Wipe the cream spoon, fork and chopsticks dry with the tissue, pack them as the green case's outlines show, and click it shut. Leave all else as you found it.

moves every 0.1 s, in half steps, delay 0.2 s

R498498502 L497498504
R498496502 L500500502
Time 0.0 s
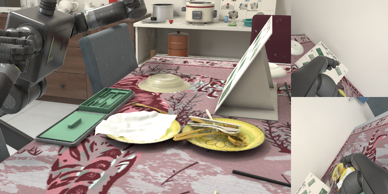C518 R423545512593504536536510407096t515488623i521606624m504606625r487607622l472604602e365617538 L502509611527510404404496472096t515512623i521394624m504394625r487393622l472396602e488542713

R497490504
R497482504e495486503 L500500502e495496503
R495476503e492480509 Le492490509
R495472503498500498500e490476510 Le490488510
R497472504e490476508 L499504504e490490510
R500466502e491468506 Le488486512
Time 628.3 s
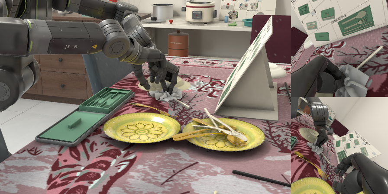C518 R505576515522594526559466573018t515530625i523563625m506564625r490540566l479539559e416529445 L521606586500600500405500470000t515459625i525449626m503454625r490457556l478458551e480546656

L504500489
L508500477
L511500472
L511498472
L511498472
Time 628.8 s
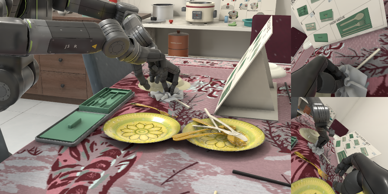C518 R505576515522594526559466573018t515530625i523563625m506564625r490540566l479539559e416529445 L523606583500600500405500470000t515459625i525449626m503454625r490457556l478458551e480547652

L512498470
L511500472
L509500471
L509498471
L511498472
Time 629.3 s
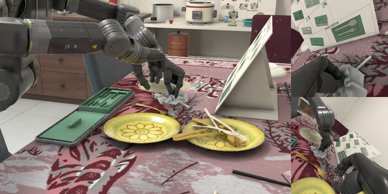C518 R505576515522594526559466573018t515530625i523563625m506564625r490540566l479539559e416529445 L526606575500600500405500470000t515459625i525449626m503454625r490457556l478458551e481547644

L511498472e504494466
L511498473e504492466
L513498474
L511498473
L510498475
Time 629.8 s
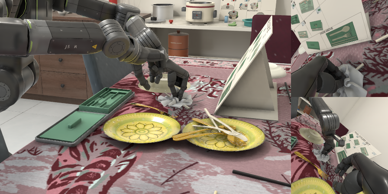C518 R505576515522594526559466573018t515530625i523563625m506564625r490540566l479539559e416529445 L529606567500600500405500470000t515459625i525449626m503454625r490457556l478458551e482546636

L511498473
L511498473
L511498473
L511498473
L511498473
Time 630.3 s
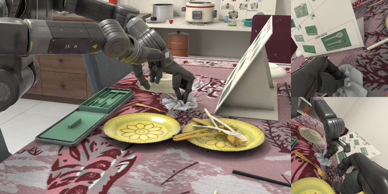C518 R505576515522594526559466573018t515530625i523563625m506564625r490540566l479539559e416529445 L533605560500600500405500470000t515459625i525449626m503454625r490457556l478458551e482546627

L510498475
L510498475
L511498473
L513498474
L513500474
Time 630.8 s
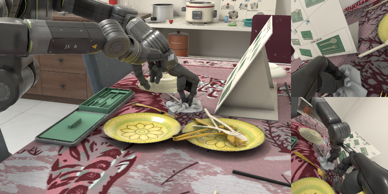C518 R505576515522594526559466573018t515530625i523563625m506564625r490540566l479539559e416529445 L536605553500600500405500470000t515459625i525449626m503454625r490457556l478458551e480546618

L510498475
L505496483
L501490494
L500478502
L500466502
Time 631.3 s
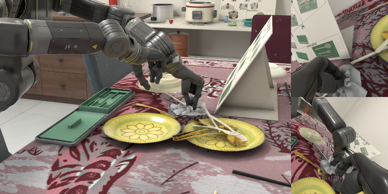C518 R506576515522594526559466573018t515530625i523563625m506564625r490540566l479539559e416529445 L538605547500600500405500470000t515458625i525449626m503454625r490457556l478458551e478545611

L500450502e508470503
L498436502e509462504
L497418504e511456506
L497408504
L499408516498504500500
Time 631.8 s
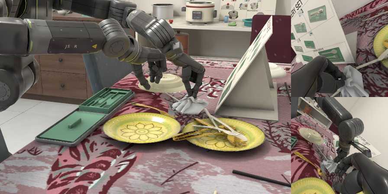C518 R505576515522594526559466573018t515530625i523563625m506564625r490540566l479539559e416529445 L539591547500600500405500470000t515458625i525449626m503454625r490457556l478458551e480537613

L500418535496508501500
L499438565490514500500e523468598
L496458589484522501500e518482635
L497470605480528500500e505500651
L497472609480528500500e489508650
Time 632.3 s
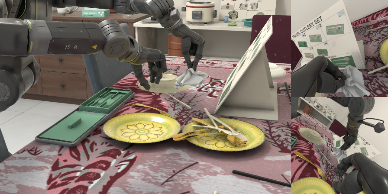C518 R505576515522594526559466573018t515530625i523563625m506564625r490540566l479539559e416529445 L538573559500600493402499480000t515458625i525449626m503454625r490457556l478458551e485529632

L497476607479528502500e477512640
L497476607481528503500e467510630
L499476609482528501500
L497474609480528500500
L497476607480528500500
